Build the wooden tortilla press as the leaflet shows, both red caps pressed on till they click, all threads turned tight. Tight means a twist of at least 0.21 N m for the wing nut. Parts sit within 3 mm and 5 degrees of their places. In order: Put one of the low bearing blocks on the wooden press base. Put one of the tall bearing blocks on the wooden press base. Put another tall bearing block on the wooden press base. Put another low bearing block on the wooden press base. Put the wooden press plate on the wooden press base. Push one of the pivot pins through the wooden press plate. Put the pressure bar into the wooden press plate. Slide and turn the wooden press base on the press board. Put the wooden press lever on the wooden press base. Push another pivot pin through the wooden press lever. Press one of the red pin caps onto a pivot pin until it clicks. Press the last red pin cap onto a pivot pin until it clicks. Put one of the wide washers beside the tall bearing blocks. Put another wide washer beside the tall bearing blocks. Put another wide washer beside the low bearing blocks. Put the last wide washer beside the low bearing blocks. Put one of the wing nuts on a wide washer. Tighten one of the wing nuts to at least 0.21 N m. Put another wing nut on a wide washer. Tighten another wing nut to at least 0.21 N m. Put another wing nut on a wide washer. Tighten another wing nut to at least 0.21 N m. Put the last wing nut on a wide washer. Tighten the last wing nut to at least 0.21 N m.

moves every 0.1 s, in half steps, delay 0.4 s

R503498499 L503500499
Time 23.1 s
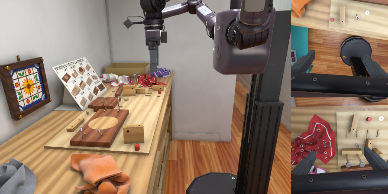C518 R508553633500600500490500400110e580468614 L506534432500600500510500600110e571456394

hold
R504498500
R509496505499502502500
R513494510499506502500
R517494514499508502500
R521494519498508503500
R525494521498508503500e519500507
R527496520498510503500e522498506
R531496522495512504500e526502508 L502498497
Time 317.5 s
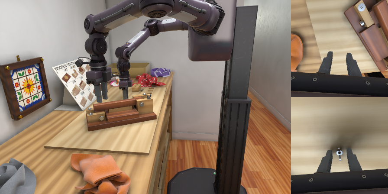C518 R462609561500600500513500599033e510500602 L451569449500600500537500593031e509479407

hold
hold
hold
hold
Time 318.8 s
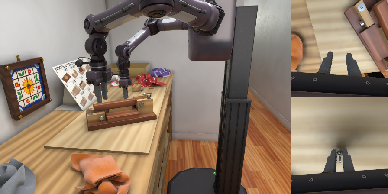C518 R462604561500600500512500599013e510498603 L451569449500600500537500593031e509479407

R541470445501428498500 L502498501
R542470443498428499500
R541470445498430499500
R541470445500428500500
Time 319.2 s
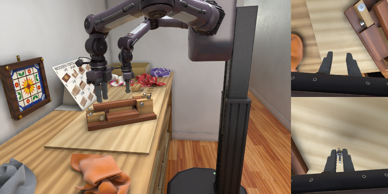C518 R467593553499600500478499597013e510490604 L451569449500600500537500593031e509480407

R541470445500428500500
R541470445500428500500
R543470446500428500500
R543470446498430499500
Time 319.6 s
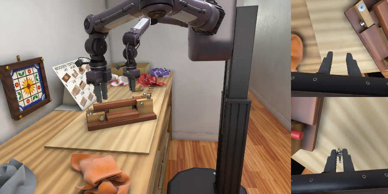C518 R476587540500600500430500571013e509482598 L451569449500600500537500593031e509479407

R541470445498430499500e499466453
R539472449501432498500
R536476454500440500500
R526482467500456500500
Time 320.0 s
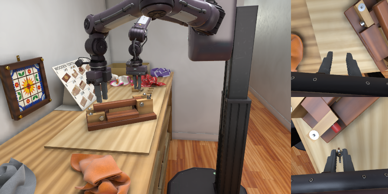C518 R484581528499600500403499524013e507476590 L451569449500600500537500593031e509479407

R515488481500474500500
R508494493498488499500
R504496500
R502498501500500500500
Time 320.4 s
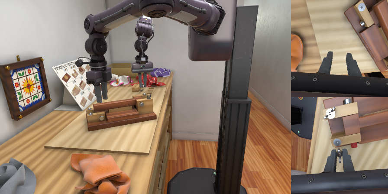C518 R492575517500600500403500476013e508469581 L451569449500600500537499593031e509479407

hold
hold
R503508502
R503516502
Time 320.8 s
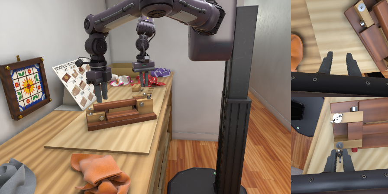C518 R493574515500600500405500468013e508467579 L451569449500600500537500593031e509479407

R502520501
R502522501497500501500
R502524501
R502526504
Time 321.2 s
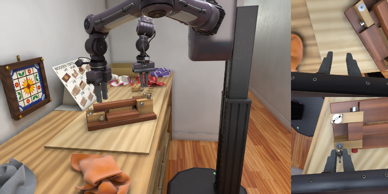C518 R493575515500600500405500468013e508468578 L451569449500600500537499593031e509479407

R503520502
R503512499
R502508501
R503506502
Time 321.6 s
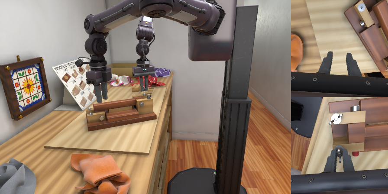C518 R493581515500600499405500468013e506471577 L451569449500600500537500593031e509479407

hold
hold
R502502501500548500500
R502502501500596500500
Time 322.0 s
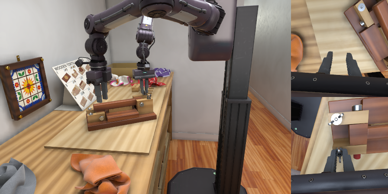C518 R493584515500600499405500468013e506473577 L451569449500600500537500593031e509479407

R502502501500614500500
R502502501500614500500
R502502501500616500500
R503502502499616502500e497530510
R503502502499614502500
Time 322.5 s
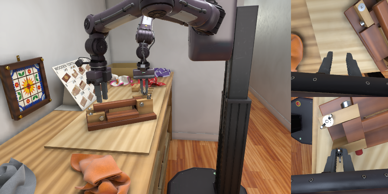C518 R493584515500600500400500502013e505476578 L451569449500600500537500593031e509479407

R503502502500614500500e498514499
R503502502500616500500e498510499
R503502502500616500500e499502497
R503502502498616499500e500502500
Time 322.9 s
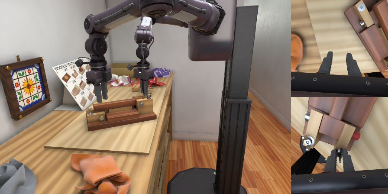C518 R493584515499600500437500577013e504484581 L451569449500600500537500593031e509479407

R503502502500616500500e499500497
R504502500500616500500e499506495
R504502500500614500500e499500497
R504502500500614500500e499502497
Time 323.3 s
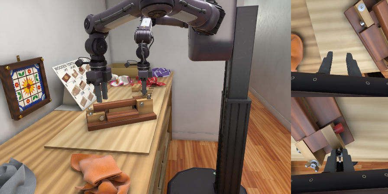C518 R493584515499600500517500598013e504485582 L451569449500600500537500593031e509479407

R503502499500616500500e499498497
R503502499499616502500e499500497
R503502499499616502500e499500497
R503502499498616499500e500502500
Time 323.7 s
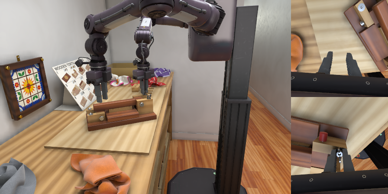C518 R493584515500600501586500551013e504485581 L451569449500600500537500593031e509479407

R503502499498616499500e500506504
R503502499499616502500
R503502499499608502525e498526508
R502502501498566499500
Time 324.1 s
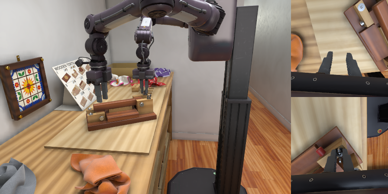C518 R493584515500600501594501467013e504485581 L451569449500600500537500593031e509479407

R502502501498524499500
hold
hold
hold
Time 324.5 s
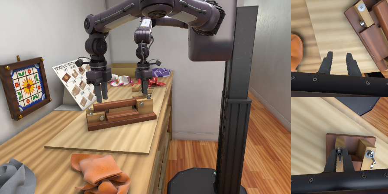C518 R493584515500600501538501408013e504488582 L451569449500600500537500593031e509479407

R502498501499492502500
R502496501499454502500
R503494502500414500500
R503496502500394500500e503466488
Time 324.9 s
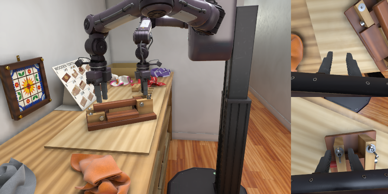C518 R493584515501600500529500404038e504489583 L451569449500600500537500593031e509479407

R502498501500390500500
R502498501500390500500
R503498502499390502500e505468484
R502498504499390502500
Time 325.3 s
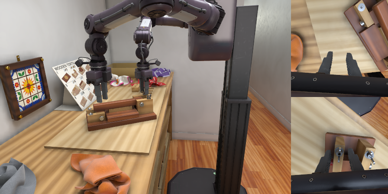C518 R493584515500600500559500419038e504486582 L451569449500600500537500593031e509479407

R502498504500390500500
R503498502500390500500e507468476
R502498501500390500500
R502498501500390500500
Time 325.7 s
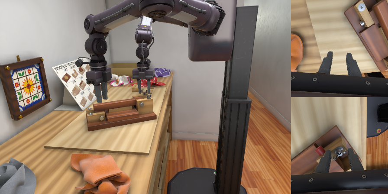C518 R493584515500600500599500490038e505479579 L451569449500600500537499593031e509479407

R502500501500390500500e510468475
R502500501500390500500
R503498502500390500500
R503498502500392500500
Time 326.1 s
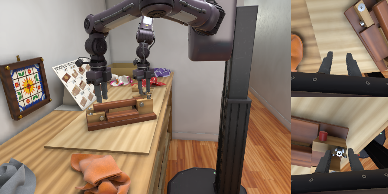C518 R493584515500600500574500567038e506471575 L451569449500600500537500593031e509479407

R503498502498392499500e508486486
R502498501498390499500e502496497
R501498503499390502500e500500500
R501500503499390502500e498502499
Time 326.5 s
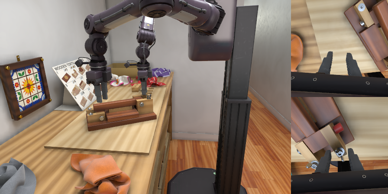C518 R493584515500600501510499599038e509464570 L451569449500600500537500593031e509479407

R503500502500390500500e498504499
R502498501500390500500e499502497
R502498501500390500500e499502497
R502498501500390500500e496506502
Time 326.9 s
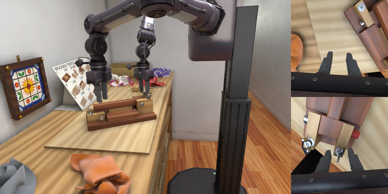C518 R493583515500600500433500575038e510462568 L451569449500600500537500593031e509479407

R503500502500390500500e499504497
R502500504500390500500e500500496
R503498502500390500500e500500496
R502498501500390500500e502496492
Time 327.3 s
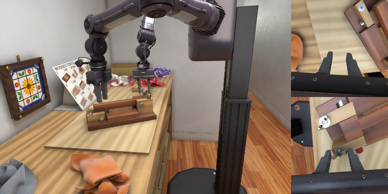C518 R493584515500600500400500491038e510462568 L451569449500600500537500593031e509479407

R502500501500398500462
R503498502500436500500
R503498502
hold
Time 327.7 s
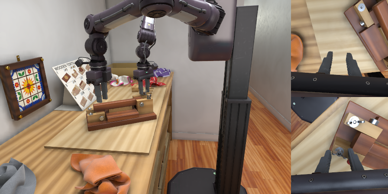C518 R493584515500600500440500420038e510462568 L451569449500600500537500593031e509479407

hold
hold
hold
hold
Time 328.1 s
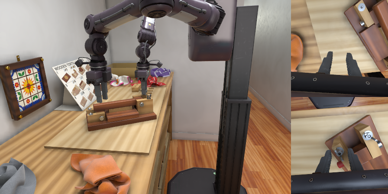C518 R493584515500600500485500401030e511459565 L451569449500600500537499593031e509479407

R502498501500546500500
R502498501500592500500
R502498501500608500500
R502498501500610500500
R502498501499610502500
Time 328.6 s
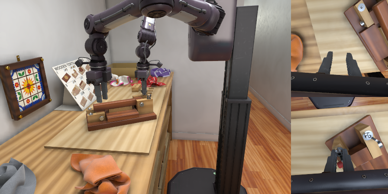C518 R493584515500600500485500401012e511459565 L451569449500600500537500593031e509479407

R502498501499610502500
R502498501500610500500
R502498501499610502500
R502498501499610502500
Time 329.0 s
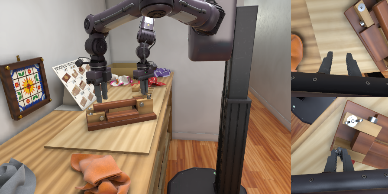C518 R493584515500600501421500438012e508466571 L451569449500600500537500593031e509479407

R502498501500610500500e494530515
R502498501500610500500
R502498501499610502500
R502498501499610502500
